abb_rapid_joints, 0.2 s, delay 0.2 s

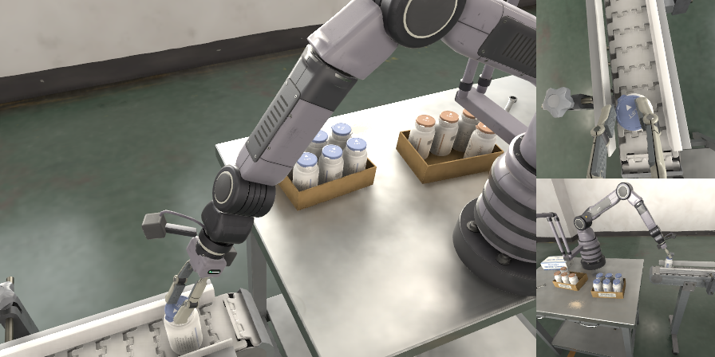R joints 5 58 90 85 6 86, 600 -32 114, 53 6 -85, 11 -99 0, 24. Camera 618 353 683, -27 -69 -67, -93 36 0
MoveAbsJ [5.1,58.3,89.5,84.9,6.1,85.5], vmax, fine, tool0;
g_MoveTo 24.3;

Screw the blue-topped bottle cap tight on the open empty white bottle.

MoveAbsJ [-1.2,60.0,87.0,108.7,-14.3,94.2], vmax, fine, tool0;
g_MoveTo 23.7;
